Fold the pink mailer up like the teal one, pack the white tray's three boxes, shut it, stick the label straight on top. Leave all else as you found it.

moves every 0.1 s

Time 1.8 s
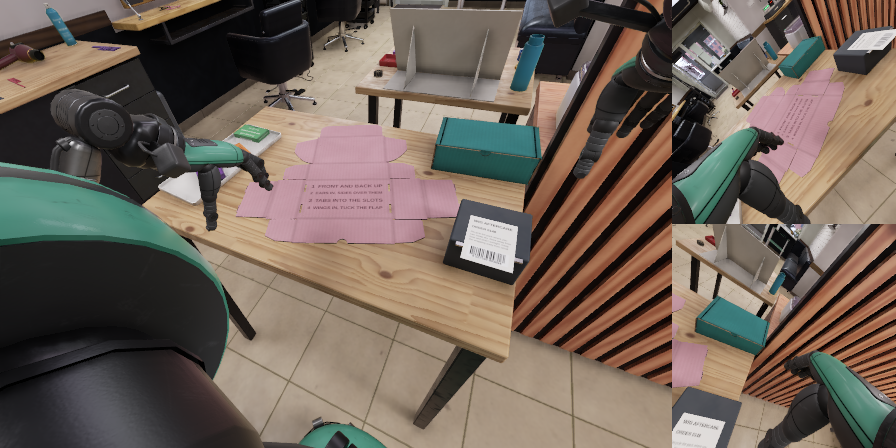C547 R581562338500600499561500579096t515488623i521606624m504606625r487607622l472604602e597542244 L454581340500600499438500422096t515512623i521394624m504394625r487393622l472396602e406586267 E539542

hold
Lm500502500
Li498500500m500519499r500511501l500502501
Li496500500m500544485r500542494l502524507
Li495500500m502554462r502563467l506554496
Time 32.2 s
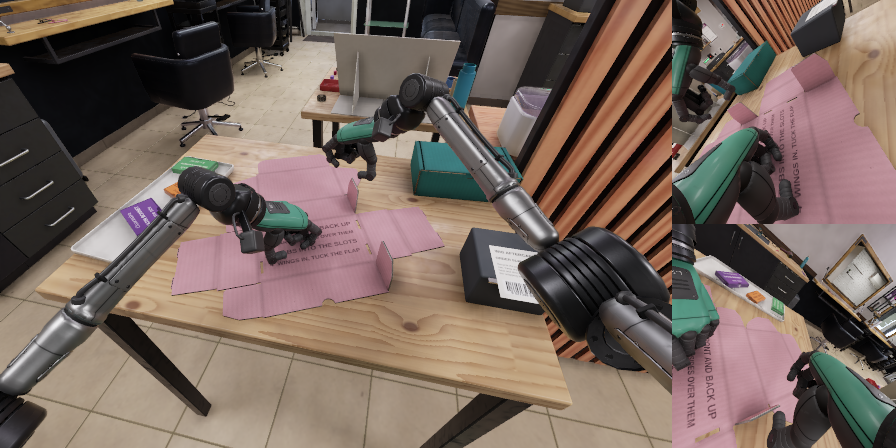C544 R507588382493600505415491552029t516517607i516577608m507544574r490540566l478539560e567564298 L481608343500600501417501444016t516475603i517432605m506456573r490459565l479460558e415583264 E494534

hold
L499514499
R500502500500499500500t501504500i501497500 L499513499t500504503
R498502492500496500500t500503499i500497499 L500511499t500506504i499493503m500500501r500501501l500501501
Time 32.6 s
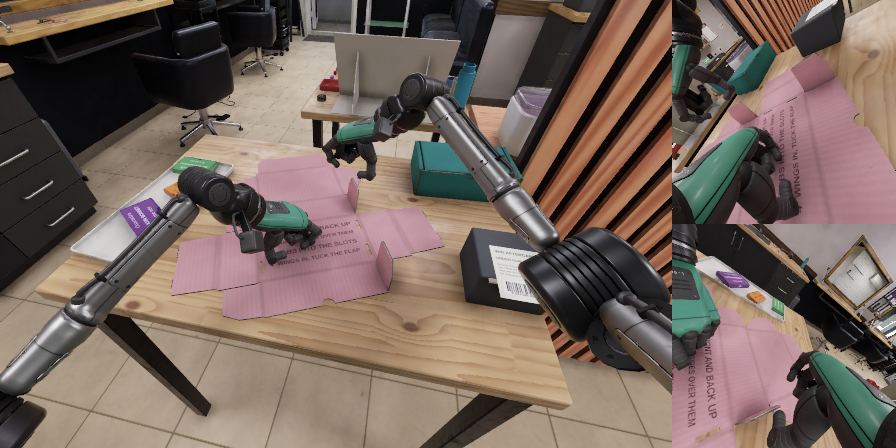C544 R507588382493600505414491551026t516519607i516575608m507544574r490540566l478539560e567564298 L481608343500600501417501444016t516475603i517432605m506456573r490459565l479460558e415583264 E494534

R496502482499493499500t500509498i501492497m500500498r500500498l501500498 L500509499t500506503i499494503
R495502472499489498500t500502500i500499500m500500501r500500501l501500500 L499504499t499509503i498491502
R494503465499486497500t501505499i501494499m500500499r500500499l500500499 L498499500t499510503i498491502
R492502460499485497500t501497500i500501501m500500501r500500501l500500501 L496487501500499500500t500511502i499491502
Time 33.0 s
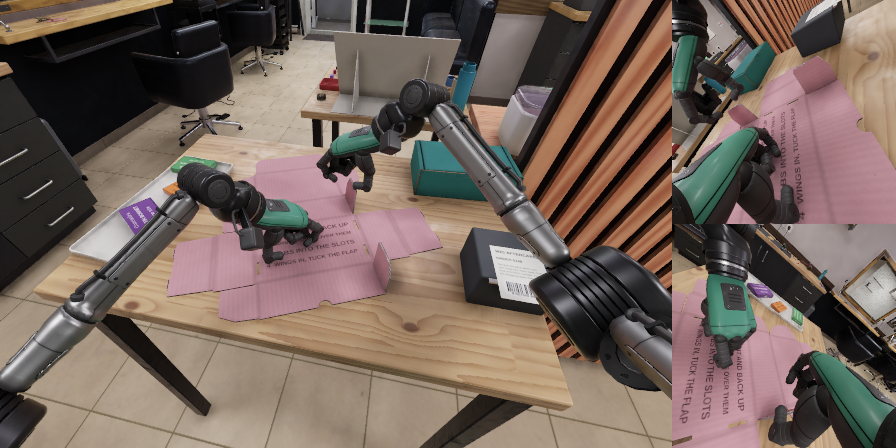C544 R505589368495600503407495536018t517524606i517570606m507544573r490540565l479539559e571568294 L481607342499600500417499444028t515483607i516422607m506456574r491460566l479461559e415583264 E494534

R491502457498484497500t500501500i500497500e512507492 L492475504500497499500t501508501
R491503456498484497500t500498501i500503501 L480471513501493498500t501501500i500501500
R493506458498484497500i500502501 L467479521502489498500t501497499
R495517469498488498500 L459489527502486498500i500503500
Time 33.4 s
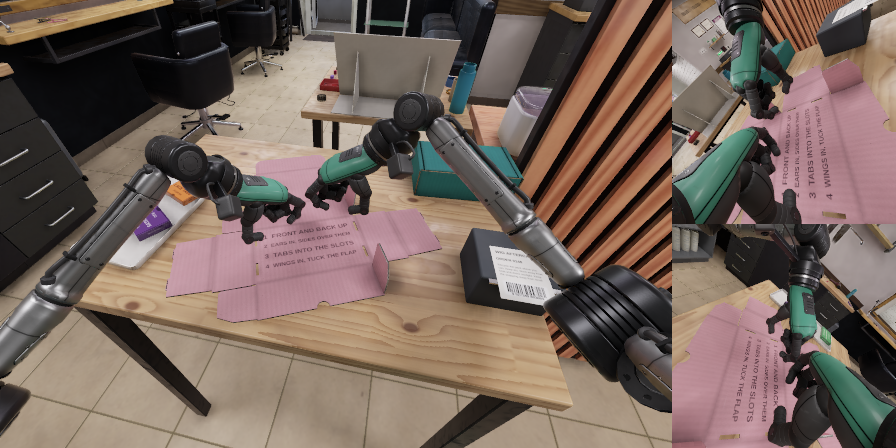C544 R502591351499600501401499514021t517522606i517572608m507544574r490540566l479539560e576572291 L471597348502600502424503435031t516485607i516421608m506456574r491460566l479461559e413579265 E494534

R496528481498493499500 L456496529502485498500
R498530492 L455500530502485498500i500501500
R500523497500499500500 L455501530502485498500
R500512500 L457502528502485499500
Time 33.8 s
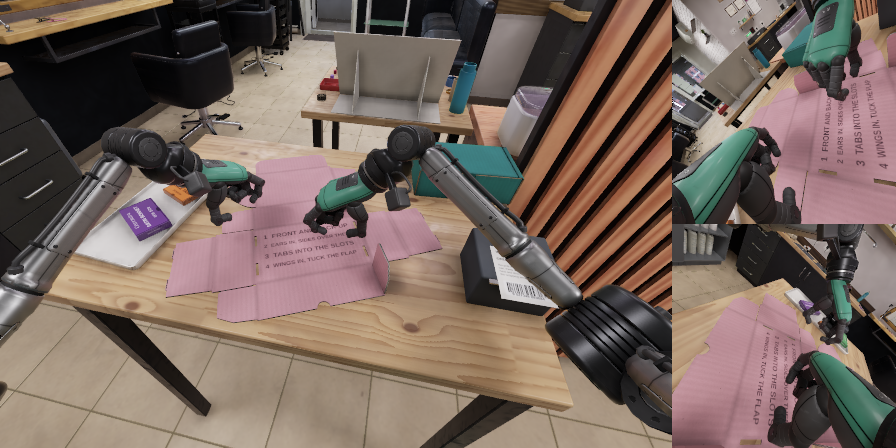C544 R502601348500600500401500510021t517522607i517572608m507544574r490540566l479539560e577576287 L453597361504600505440507420029t516484607i516423608m506456574r491460566l479461559e409577265 E494534

R500505500 L462505524502487499500
L476513514502491499500
L490520505
L499515501
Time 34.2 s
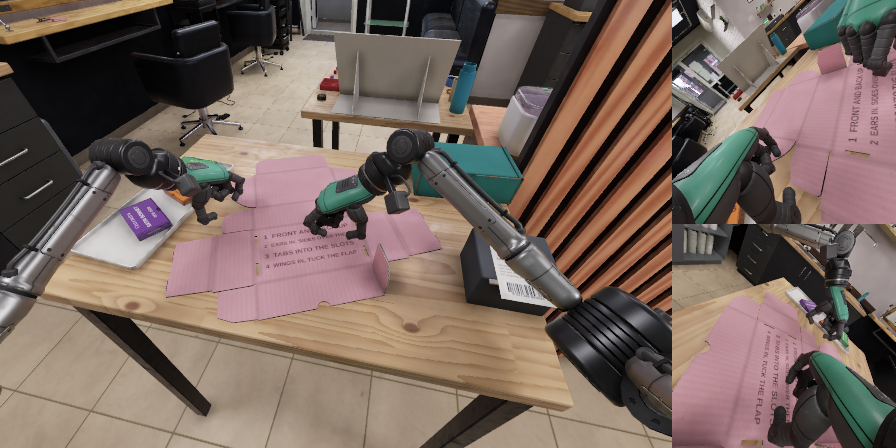C544 R502602348500600500401500510021t517522607i517572608m507544574r490540566l479539560e577577287 L444602366505600507449509414029t516484607i516423608m506456574r491460566l479461559e408577264 E494534

L501505500
hold
hold
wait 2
R500499499
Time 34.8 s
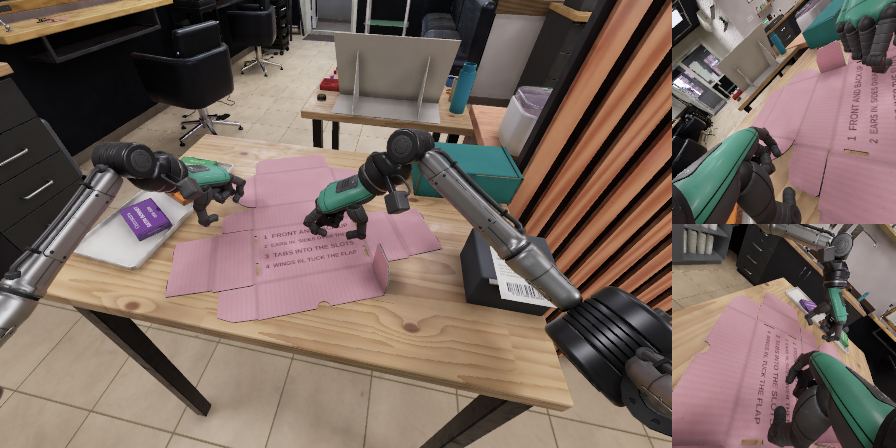C544 R502602348500600500401500510021t517522607i517572608m507544574r490540566l479539560e577577287 L444603366505600508449509414029t516484607i516423608m506456574r491460566l479461559e409577264 E494534

R500499498
R500499497
hold
hold
hold
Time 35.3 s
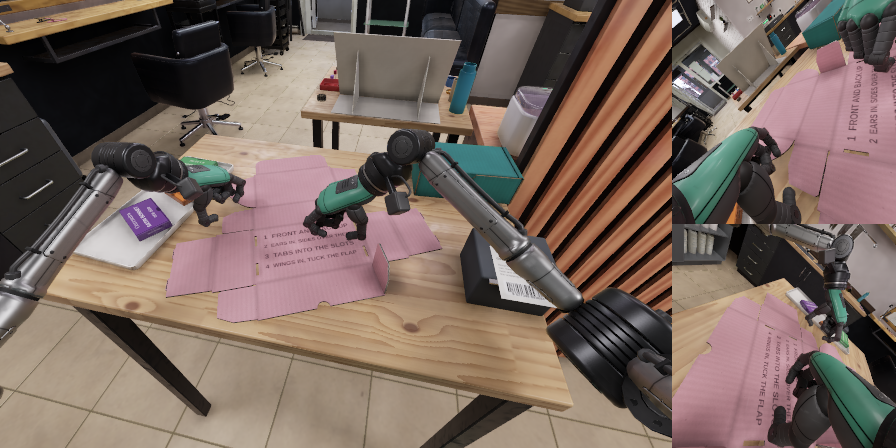C544 R502602347500600500401500510021t517522607i517572608m507544574r490540566l479539560e578577287 L444603366505600508449509414029t516484607i516423608m506456574r491460566l479461559e409577264 E494534

R496508498 L497500498
R494516495 L494500497500501500500
R495517495 L495507497
R498514498 L498513499
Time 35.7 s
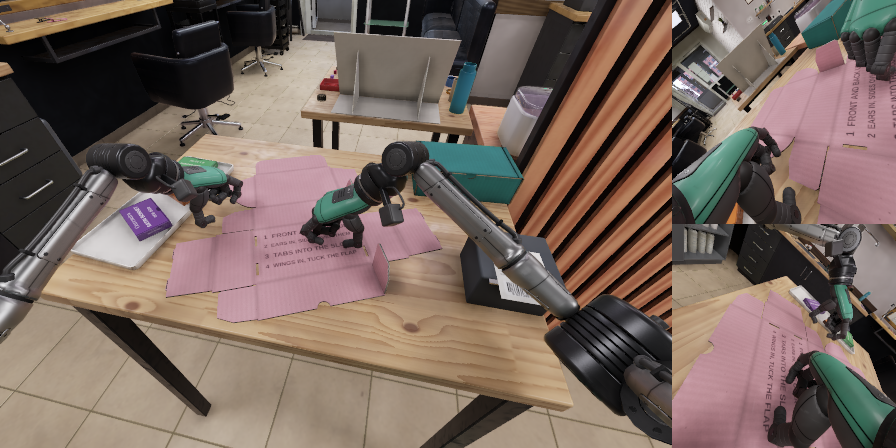C544 R500606346500600500401500510021t517522607i517572608m507544574r490540566l479539560e577579285 L443604365505600508448509415029t516484607i516423608m506456574r491460566l479461559e408578263 E494534

R500514500 L501514500
R501515500 L503509501
R501516499i499501501 L506505502
L509503503
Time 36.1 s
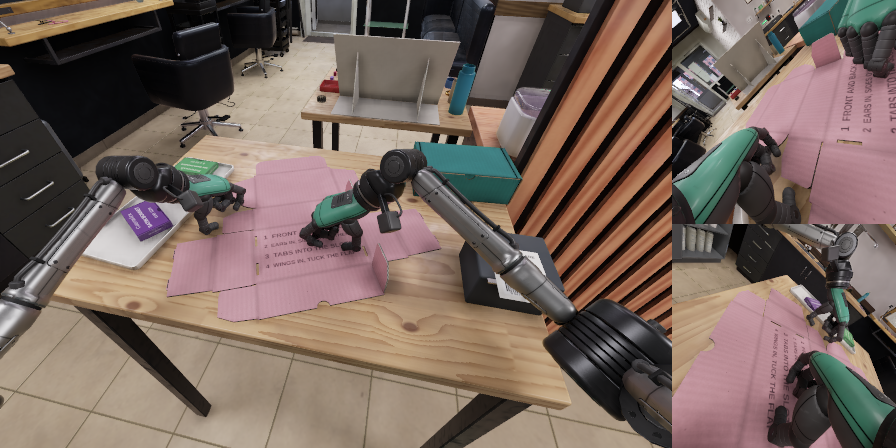C543 R500608347499600502401499511021t517522605i517572606m507544574r490540566l479539560e577580286 L444607366505600508448509415029t516483607i516423608m506456574r491460566l479461559e409579264 E494534

Rt500499502 L509503504
R500515500498500499500 L506503503
Rt500501501 L504503503
Rt500503501i500497501m500500498r500500498l500500498 L503502503
